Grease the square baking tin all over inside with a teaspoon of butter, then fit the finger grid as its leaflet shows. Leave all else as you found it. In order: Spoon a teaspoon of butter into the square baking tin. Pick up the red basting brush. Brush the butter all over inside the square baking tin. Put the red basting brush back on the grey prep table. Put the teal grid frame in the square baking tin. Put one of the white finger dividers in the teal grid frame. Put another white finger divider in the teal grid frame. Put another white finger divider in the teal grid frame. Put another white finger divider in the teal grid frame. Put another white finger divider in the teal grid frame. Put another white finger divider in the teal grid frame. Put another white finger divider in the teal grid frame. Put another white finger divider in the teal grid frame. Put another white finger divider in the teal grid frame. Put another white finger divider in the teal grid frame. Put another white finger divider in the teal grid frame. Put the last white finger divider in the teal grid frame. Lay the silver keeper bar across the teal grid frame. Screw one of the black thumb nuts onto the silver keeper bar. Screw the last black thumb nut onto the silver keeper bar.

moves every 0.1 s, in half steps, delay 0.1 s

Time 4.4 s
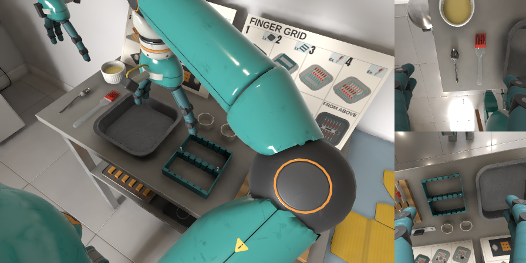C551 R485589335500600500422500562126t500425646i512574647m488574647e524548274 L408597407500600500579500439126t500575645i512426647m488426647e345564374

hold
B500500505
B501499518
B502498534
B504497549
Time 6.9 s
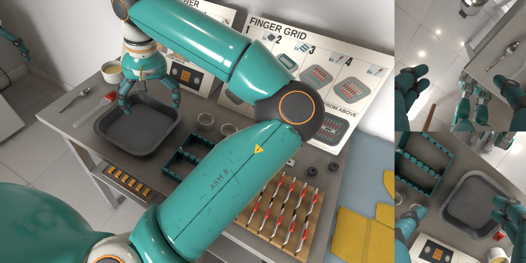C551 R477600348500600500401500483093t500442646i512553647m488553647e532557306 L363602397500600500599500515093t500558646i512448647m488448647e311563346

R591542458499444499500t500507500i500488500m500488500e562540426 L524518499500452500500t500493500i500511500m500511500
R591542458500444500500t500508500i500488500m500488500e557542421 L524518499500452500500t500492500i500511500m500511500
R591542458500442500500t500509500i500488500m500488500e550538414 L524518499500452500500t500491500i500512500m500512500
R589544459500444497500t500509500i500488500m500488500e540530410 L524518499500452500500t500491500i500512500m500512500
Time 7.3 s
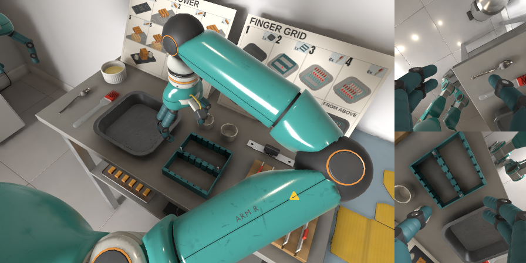C551 R497609339500600500418500443072t500450646i512539647m488539647e547566289 L368606397500600500586500550073t500550646i512460647m488460647e313563347

R581538462500450497500t500509500i500488500m500488500 L524518499500450500500t500491500i500512500m500512500
R569532468500456500500t500509500i500495500m500495500 L524518499500450500500t500492500i500512500m500512500
R551524477500466500500t500511500i500495500m500495500 L524518499500452500500t500489500i500513500m500513500
R533514487499478499500t500512500i500496500m500496500 L524518499500452500500t500488500i500511500m500511500
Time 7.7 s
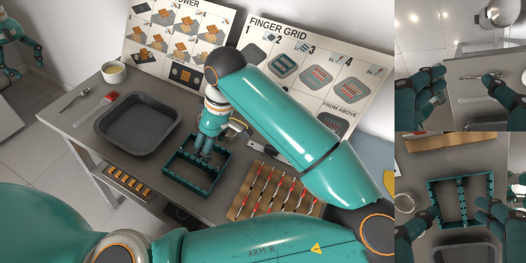C551 R514617331500600500443500418050t500461646i512528647m488528647e554572271 L374610397500600500562500578049t500540646i512474647m488474647e316562349

R514506494t500512500 L521520499500450500500t500488500i500506500m500506500
R504502499500498500500t500507498i500493498m500493498 L521520499500450500500t500487499i500504499m500504499
Rt500503500i500499500m500499500 L521520499500452500500t500490499
Rt500502500 L520520497500452500500t500492498i500508498m500508498
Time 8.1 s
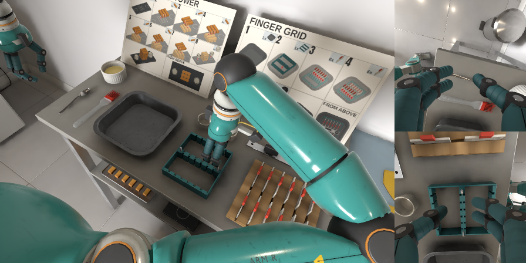C551 R517618329500600500448500414033t500473645i512523646m488523646e554573267 L379614396500600500529500596026t500525646i512482647m488482647e318562351

L518522499500450500500t500497500i500501500m500501500
L520520500500450500500t500496499i500503499m500503499
L521520499500452500500t500487496i500508497m500508497
L521520499500452500500t500499500i500500501m500500501
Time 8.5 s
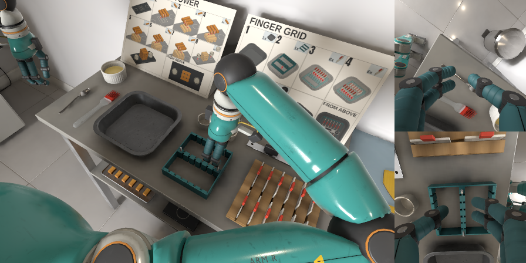C551 R516618329500600500448500414033t500474646i512524647m488524647e554573267 L383618396500600500492500600016t500519645i512486646m488486646e321562353

L521520499500452500500t500494498i500504499m500504499
L518520499500450500500t500505503i500494502m500494502
L518520499501450499500t500503502e514494506
L521520499500452500500e516494507
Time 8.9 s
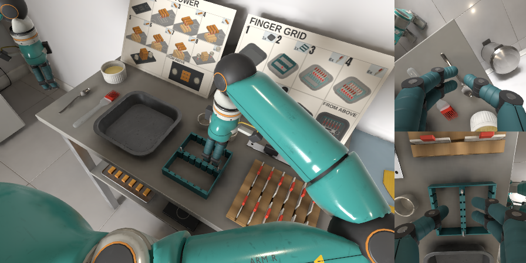C551 R516618329500600500448500414033t500474646i512524647m488524647e554573267 L388624396500600500452500588013t500516645i512486646m488486646e325561356

L521520499500452500500e517494508
L521522499500452500500
L518520499500454500500
L517518500500458500500
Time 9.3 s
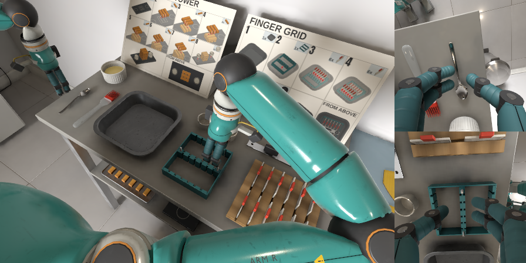C551 R516618329500600500448500414033t500474646i512524647m488524647e554573266 L392628395500600500427500568016t500517646i512484646m488484646e328560357

L513512499500468500500
L508508500501480499500
L504504499501490499500
hold
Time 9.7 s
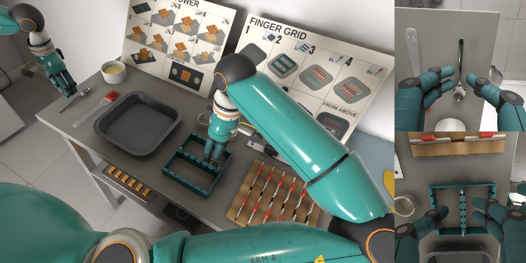C551 R516618329500600500448500414033t500474646i512524647m488524647e554573267 L394630395500600500414500551016t500517646i512484646m488484646e330560358

hold
hold
L506514511
L510528521500502500500
L510538521
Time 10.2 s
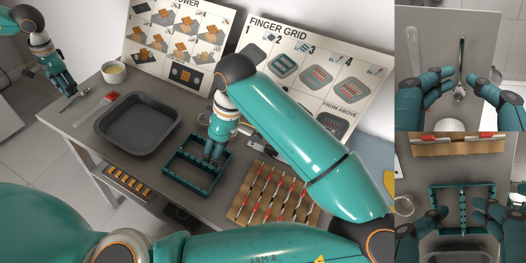C551 R516618329500600500448500414033t500474646i512524647m488524647e554573267 L395631396500600500414500551016t500517646i512484646m488484646e330561359

L507542516
L504538510
L501530504
L500518500
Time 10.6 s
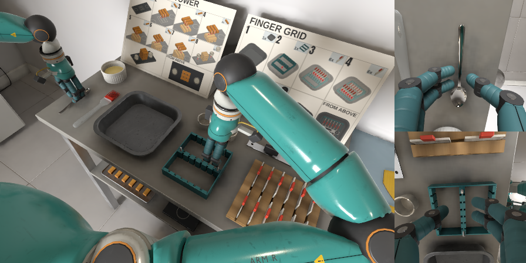C551 R516618329500600500448500414033t500474646i512524647m488524647e554573267 L397640400500600500414500552016t500517646i512484646m488484646e334564362

hold
hold
Lt500496500i500504500m500504500
Lt500495500
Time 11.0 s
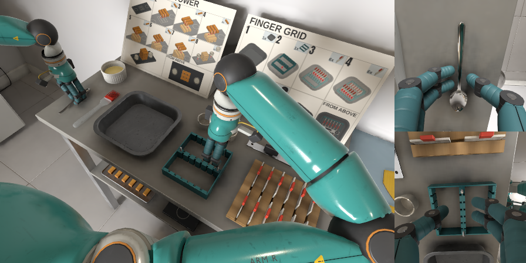C551 R516618329500600500448500414033t500474646i512524647m488524647e554573266 L397642400500600500414500552016t500517645i512484646m488484646e334565363

Li500505500m500505500
Lt500495500i500505500m500505500
Lt500495500i500505500m500505500
Lt500495500i500505500m500505500
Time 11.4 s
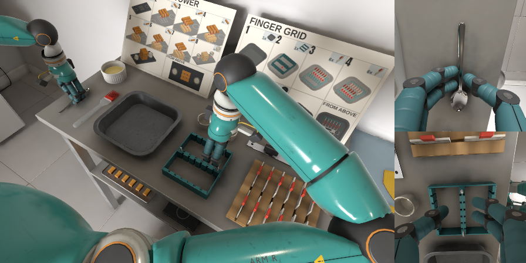C551 R516618329500600500448500414033t500474646i512524647m488524647e554573266 L397642400500600500414500552005t500512645i512490647m488490647e334565363

Lt500498500i500505500m500505500
Lt500498499i500501499m500501499
Lt500496498i500502498m500502498
Lt500496498
Lt500495498i500503499m500503499
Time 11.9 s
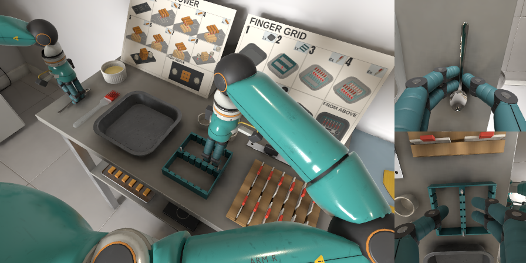C551 R516618329500600500448500414033t500474646i512524647m488524647e554573266 L397642400500600500414500552003t500511645i512491646m488491646e334565363

Lt500496499
hold
L499502496
L494502486e497492494
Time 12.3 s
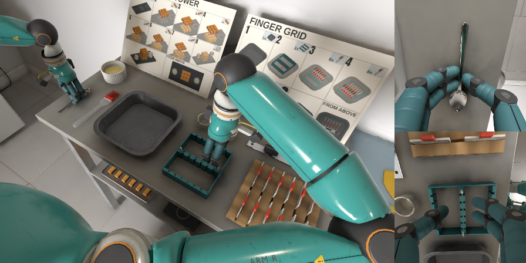C551 R516618329500600500448500414033t500474646i512524647m488524647e554573266 L397642400500600500414500552002t500510645i512491647m488491647e334565363

L489500472
L484500462499496501500
L482500456500494500500
L482500453500494500500
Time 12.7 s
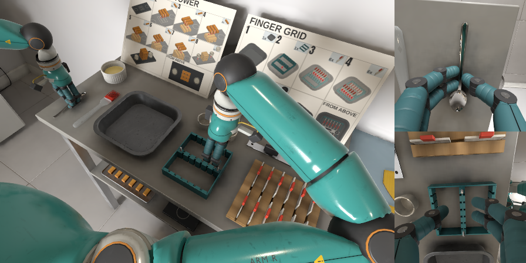C551 R516618329500600500448500414033t500474646i512524647m488524647e554573267 L394642393500600500413500550002t500510645i512491647m488491647e331563361

L482500453500494500500
L483500455499494501500
L483500455497494500500
L484500459499496499500
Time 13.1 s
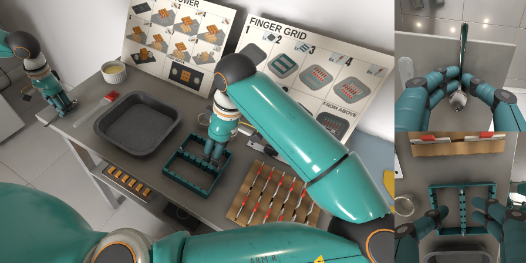C551 R516618329500600500448500414033t500474646i512524647m488524647e554573267 L390642383500600500411500546002t500510646i512491647m488491647e324563356

L486500466500496500500t500497499m500502499
L492500480t500499500i500501500m500501500
L497498494t500501500i500499500m500499500
Lt500502500i500498500m500498500
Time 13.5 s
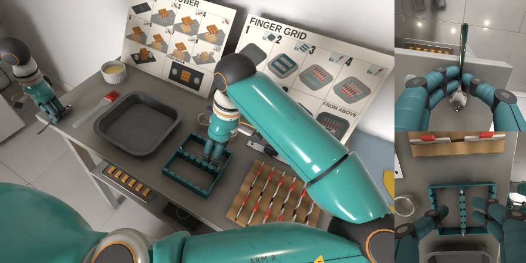C551 R516618329500600500448500414033t500474646i512524647m488524647e554573266 L388642377500600500410500544003t500511646i512490647m488491647e319564353

L501498501t500504500i500496500m500496500
L500498500t500505500i500495500m500495500
L500494500t500505500i500494500m500494500
L499482499500500497500i500496500
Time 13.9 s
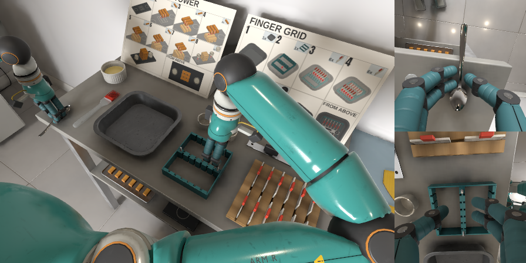C551 R516618329500600500448500414033t500474646i512524647m488524647e554573267 L388641377500600500410500544011t500515646i512486647m488487647e319564353

L496470496499500493500
L484476487499502482500
L475490480497502469500
L465500473494504458500
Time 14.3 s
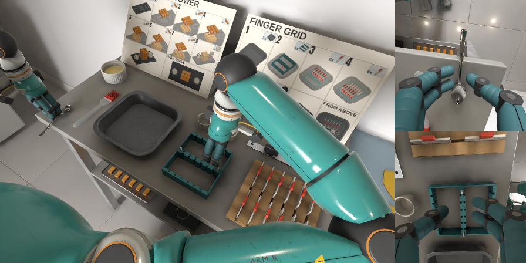C551 R517618329500600500448500414033t500474646i512524647m488524647e554573266 L386636375510599499411509545017t500517646i512483647m488484647e314565349

L458504469494506452500
L462504470494504455500
L470504476496502462500
L480504483497502472500
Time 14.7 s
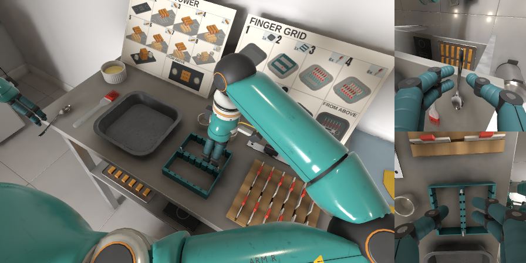C551 R516618329500600500448500414033t500474646i512524647m488524647e554573266 L378636369542590495421540546017t500517646i512483647m488484647e295578330

L487502490497502483500
L493500496497502492500
hold
L500500500500500500500
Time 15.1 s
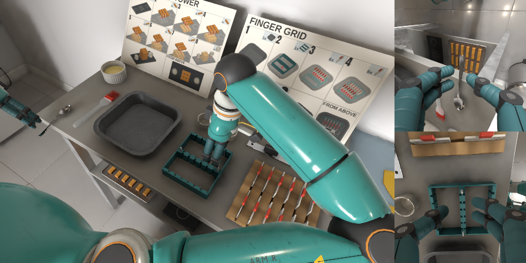C551 R516618329500600500448500414033t500474646i512524647m488524647e554573266 L376637367553585493427550547017t500517646i512483647m488484647e290583321

hold
hold
L499502501497502494500
L496506501493504487500
L490508504489504480500
